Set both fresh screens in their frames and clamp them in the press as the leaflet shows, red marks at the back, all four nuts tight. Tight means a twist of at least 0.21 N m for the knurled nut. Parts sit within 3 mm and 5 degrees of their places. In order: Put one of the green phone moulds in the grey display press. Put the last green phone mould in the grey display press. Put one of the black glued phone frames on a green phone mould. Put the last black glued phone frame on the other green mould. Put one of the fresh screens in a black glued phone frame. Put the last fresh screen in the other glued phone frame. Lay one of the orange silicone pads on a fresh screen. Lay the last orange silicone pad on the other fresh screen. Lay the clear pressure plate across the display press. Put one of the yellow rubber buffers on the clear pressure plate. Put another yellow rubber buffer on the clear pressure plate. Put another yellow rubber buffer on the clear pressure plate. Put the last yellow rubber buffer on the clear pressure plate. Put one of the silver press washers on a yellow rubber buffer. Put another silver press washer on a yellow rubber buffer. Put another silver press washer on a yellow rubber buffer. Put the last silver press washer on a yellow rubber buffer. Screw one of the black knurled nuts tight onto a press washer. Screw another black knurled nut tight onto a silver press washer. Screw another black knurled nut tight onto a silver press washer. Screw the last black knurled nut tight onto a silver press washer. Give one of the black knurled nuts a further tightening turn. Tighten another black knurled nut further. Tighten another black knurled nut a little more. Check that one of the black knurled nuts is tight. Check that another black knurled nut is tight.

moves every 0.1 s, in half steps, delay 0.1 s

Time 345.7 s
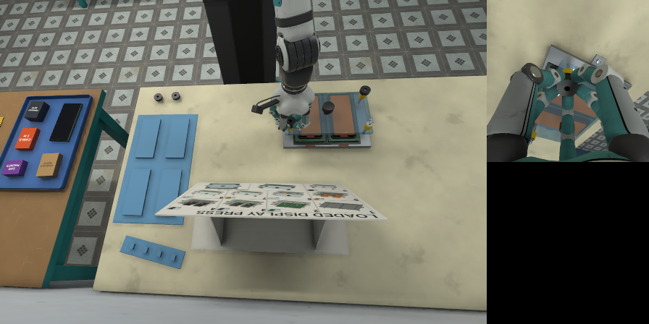C566 R517661358502600498549501587023t500480646i520494646m511515646r488516646l481494647e497518418

R499506503
hold
Rt500509495i487502493m494493496r506491494l514501493
Rt500510495i485503492m493492495r507490494l516501492
Rt500511494i484503491m493491494r508488493l517501491
R498500501i483503491m492490494r509488492
R498500501503500501500t500512494l518502490
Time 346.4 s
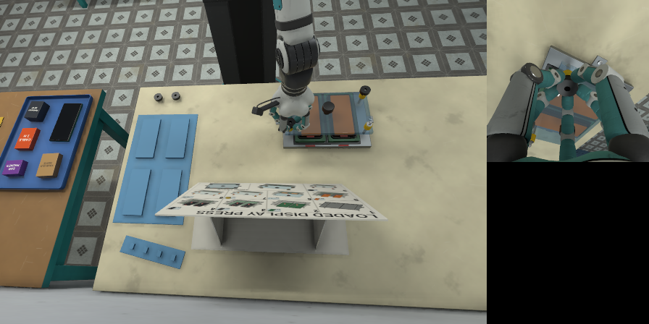C566 R517663358501600498549501587023t500480646i519494646m511515646r488515646l481494647e497518417

R498500501504504503500i483504491
R498500501503516501500
R498500501500534500500
R498500501500564500500
R498500501500590500500
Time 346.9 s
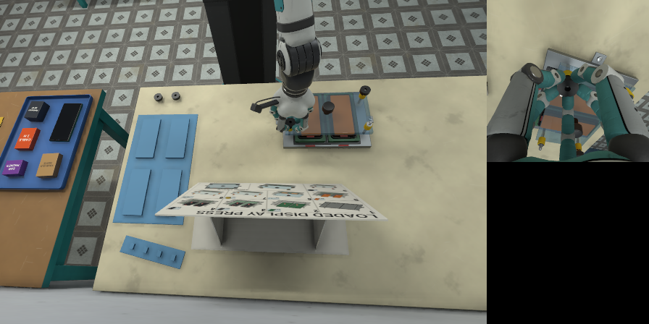C566 R517663358500600500570500571023t500480646i519494646m512515646r489516646l481494646e497519417

R496500502500602500500
R496500502500604500500
R496500502502604499500
R496500502502602499500
R497500504500602500500
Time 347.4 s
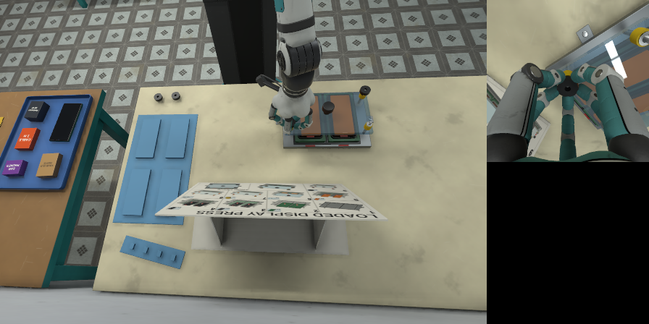C566 R517663358500600500599500483023t500480646i519494646m512515646r489516646l482494646e497519416

R497500504500604500500m491490493r508487492l518500491
R497500504500604500500
R497500504500602500500
R497500504500602500500
R497500504502602499500
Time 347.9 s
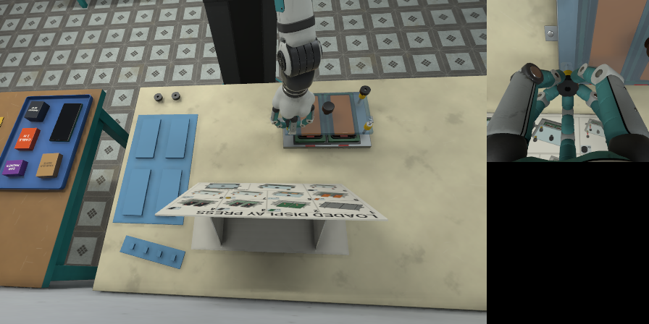C566 R517663358500600500541500409023t500480646i519494646m511515646r488516646l481494646e497519417

R497500504502602499500
R497500504500604500500
R499500503500604500500
R499500503500602500500
R499500503500602500500
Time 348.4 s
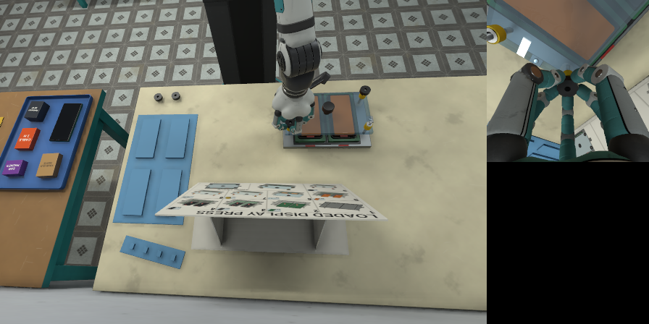C566 R517663358500600500448500415023t500480646i519494646m511515646r488515646l481494646e497519416

R499500503500602500500
R499500503500602500500
R499500503500602500500
R499500503499602498500i482504490
R499500503499604498500r509488492
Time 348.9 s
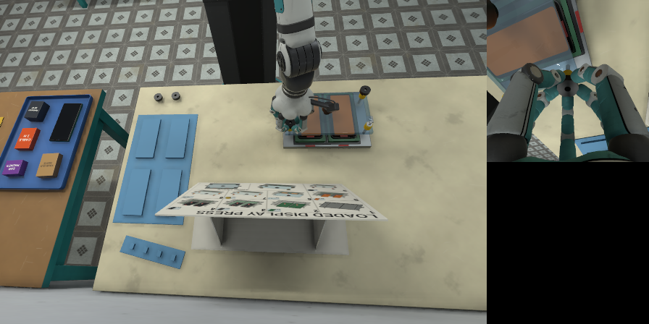C566 R517663358501600500400501504023t500480646i519494646m511515646r488515646l481494646e497519416

R499500503500604500500
R499500503500602500500
R499500503500602500500
R498500501500596500500
R498500501500558500500
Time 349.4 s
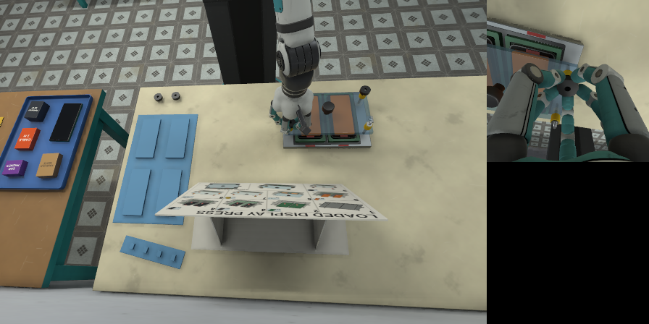C566 R517663358501600500438500578023t500480646i519494646m511515646r489516646l481494646e497519416

R498500501500520500500
hold
hold
R498500501500496500500t500509496i487503493m493492495r507491495l514501494
R498500501500488500500t500503498i495501498m498497498r502497498l505500498
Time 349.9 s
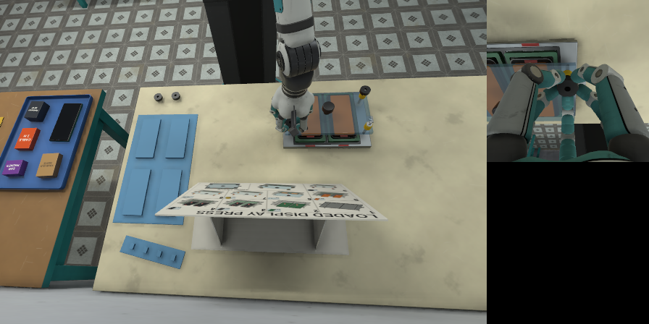C566 R517663358501600500444500583023t500480646i519494646m511515646r488516646l481494647e497519416

R498500501500462500500t500499500i501500500m501500500r500501500l499500500
R499500503500436500500m501500500
R499500503499414498500t500499500i501499500m501500500r500501500
R498500501499400498500m501501500l499500500
R498500501500396500500t500497500i502498500m502502500r499502500l497499500
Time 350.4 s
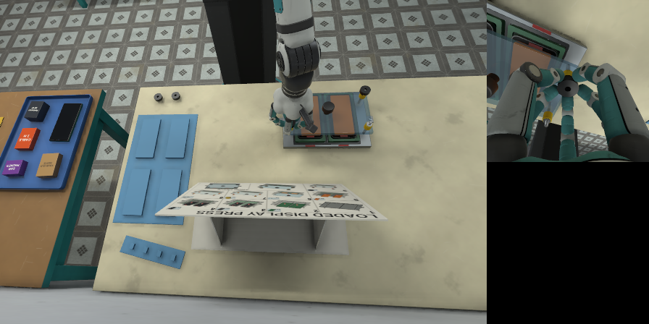C566 R517663358501600501407501536028t500478646i522493646m513517647r487517646l480494647e497519416

R499498503498396501500t500496499i503499499m503504499r498504499l495498499
R499498503499396498500r498503499
R498498501499398498500t500498500i502500500m502503500r498502500l497499500
R498498501500398500500t500499501i502499501r499502501
R498498501500396500500
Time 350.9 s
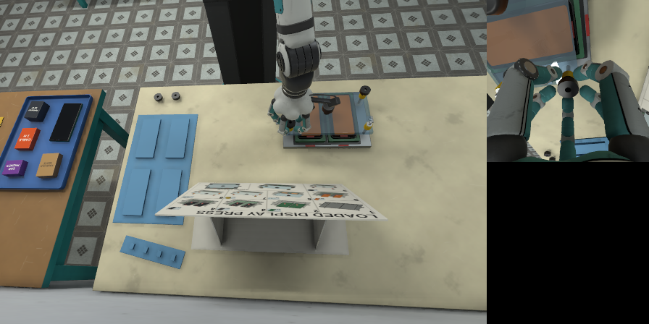C566 R517663358500600501424501435036t500474646i525492646m516521646r485521646l475492646e497519416

R498498501499396498500
R496498502499398498500r499501500
R497498504500398500500
R499498503500398500500
R498498501500398500500
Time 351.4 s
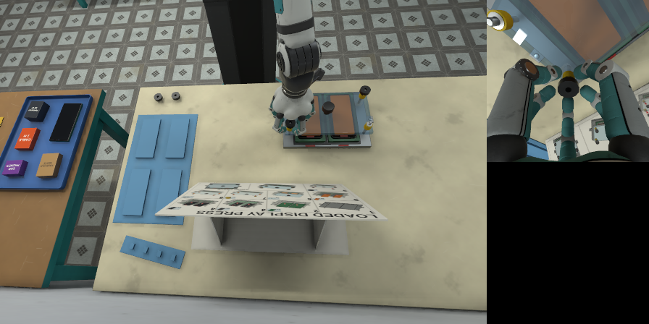C566 R517663358500600501511501401038t500473646i525492646m516521646r484522646l475492646e497519416

R498498501500396500500
R498498501499396498500
R499498503499398498500
R497498504498398501500
R499498503498398501500
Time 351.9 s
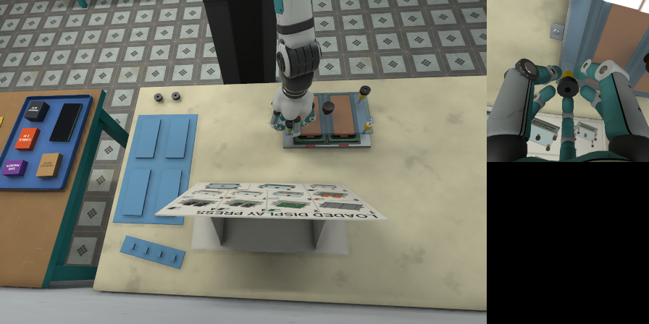C566 R517663358500600500584500445038t500473646i525492646m516521646r484522646l475492646e497519416

R498498501500398500500
R498498501499398498500
R498498501499396498500
R497498504500396500500
R497498504500398500500
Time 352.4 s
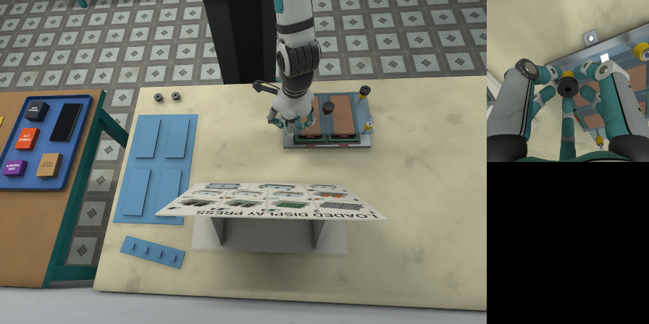C566 R517663358500600500588500547038t500473646i525492646m516521646r484522646l475492646e497519416

R499498503500398500500
R498498501497398499500
R498498501497396499500
R496498502500396500500
R498498501500404500500
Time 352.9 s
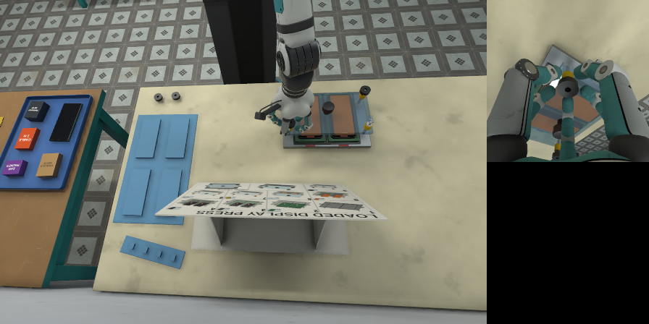C566 R517663358500600500520500598038t500473646i525492646m516521646r484522646l475492646e497519416

R498498501500442500500
R499498503500480500500
hold
hold
R496496502t500501500i499501500m499499500r501499500l501500500
R496494502499502498500t500505500i496502500m497497500r503496500l504501500
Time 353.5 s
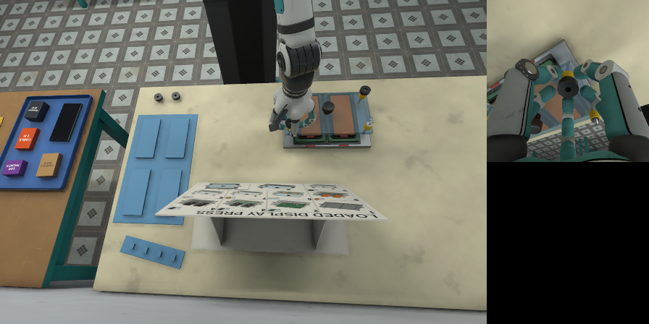C566 R517663358500600500493500600038t500473646i525492646m516521646r484522646l475492646e497519416

R496494502500516500500r505494500
R496498502500536500500t500505500i495501500m497497500r503496500l504502500
R499498503500564500500t500505500i495501500m498496500r503496500l504502500
R499498503500588500500i495501500m498496500r502496500l505502500
R499498503500598500500t500502499i498501499m499499499r501498499l502500499
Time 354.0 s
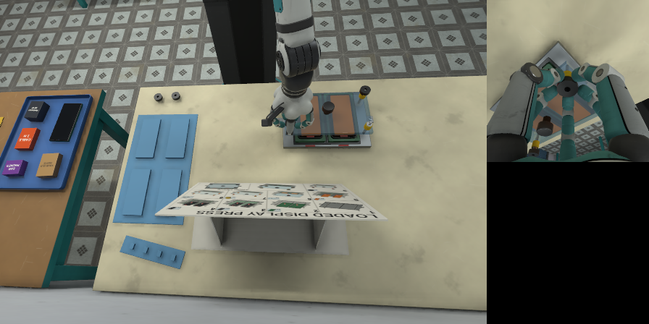C566 R517663358501600500538500592027t500479647i520493647m513517647r488517647l480494647e497519417

R497498504500600500500t500506497i493503496m494494496r504493496l507502496
R496500502500600500500t500511494i487505492m491489492r508488492l513504492
R498498501500602500500t500513493i485505491m490487491r510486491l515505491
R499498503500604500500
R499498503500604500500t500511494
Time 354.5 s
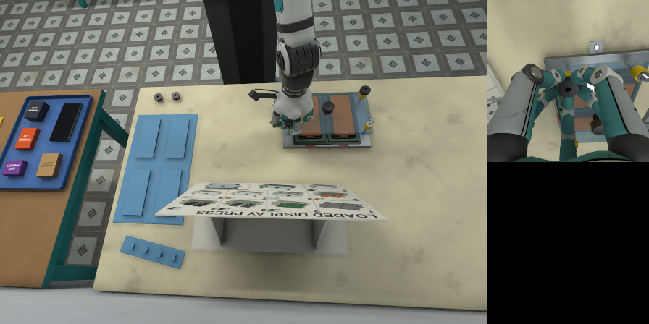C566 R517663358500600500595500531024t500480646i518494646m512517646r489516646l481494645e497519417

R498496501500606500500i486504492r509487491l513505493
R498496501502606499500
R498496501502606499500
R498496501500606500500
R499496503500606500500
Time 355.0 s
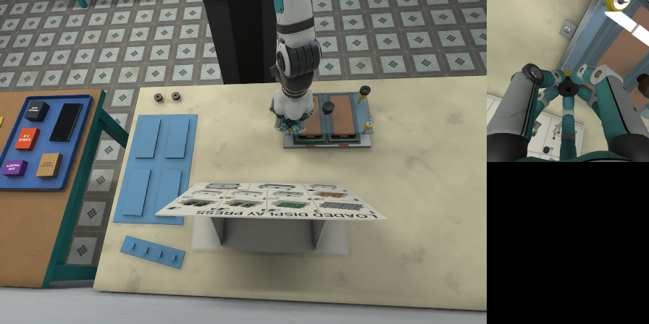C566 R517663358500600501578500437024t500480646i518494646m512517646r489516646l481494645e497519416

R499496503500606500500
R496498502500606500500
R496498502500606500500
R498496501500606500500
R498496501500606500500m491487492r507487492
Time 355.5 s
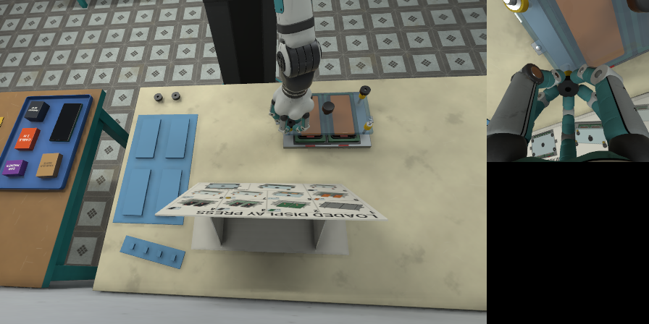C566 R517663358500600500489500401024t500480646i518494646m512517646r490516646l482494645e497519416

R498498501500606500500
R498498501500606500500
R496496502500606500500
R496496502500606500500
R499498503500606500500
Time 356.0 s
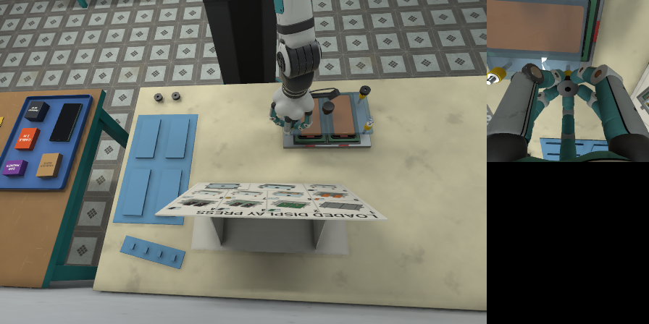C566 R517663358500600501410501456024t500480646i518494646m512516646r489516646l481494645e497519416

R499498503500606500500
R496496502500606500500
R496496502500606500500
R497498504500606500500l512506494
R499498503500604500500
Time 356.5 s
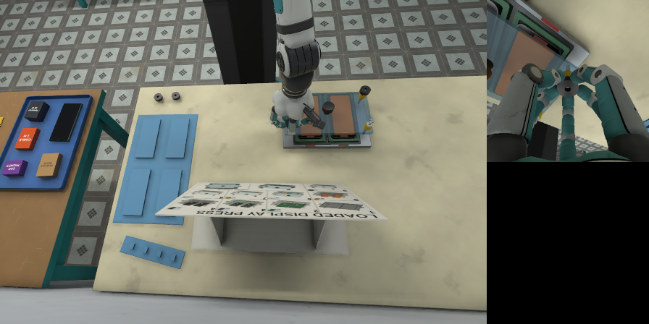C566 R517663358501600500415500552024t500480646i518494646m512516646r489516646l481494646e497519416

R498496501500574500500
R496498502500532500500
Rt500510495i489503495m493490494r506490494l509505495
Rt500509496i491502496m494491495r505490495l508504496
Rt500509495i490502495
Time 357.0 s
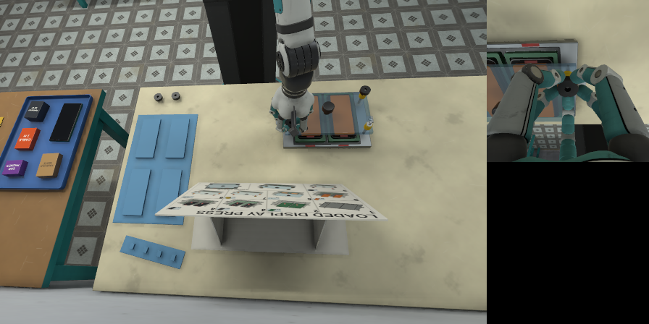C566 R517663358501600500445500583024t500480646i518494646m512517646r489516646l481494646e497519416

R499498503500498500500t500504498i495501498m497496498r503496498l504502498
R499498503500494500500t500500499i500501500m500500499r501500500l501500500
R499498503500472500500t500499500i501500500m500501500r500501500l499500500
R496498502500444500500
R496498502500422500500t500499500i500499499m501500500r500501499l499500499
R499498503500406500500t500498500i501499500m502501500r499501500l498500500
